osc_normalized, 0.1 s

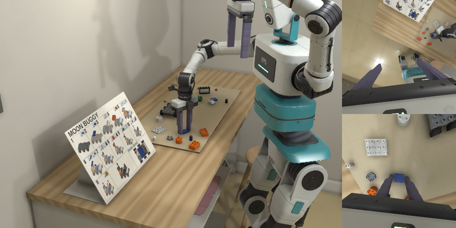R 419 -228 21, 0 0 -100, -87 -49 0, 44. L 330 174 530, 0 0 -100, 0 -100 0, 128. Base. Camera 818 1492 923, -17 -89 -42, -98 19 0

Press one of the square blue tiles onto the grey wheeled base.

[0.000, 0.001, 0.002, 0.000, 0.000, 0.000, 0.38, 0.000, 0.000, 0.000, 0.000, 0.000, 0.000, -1.00, 0.000, 0.000, 0.000]
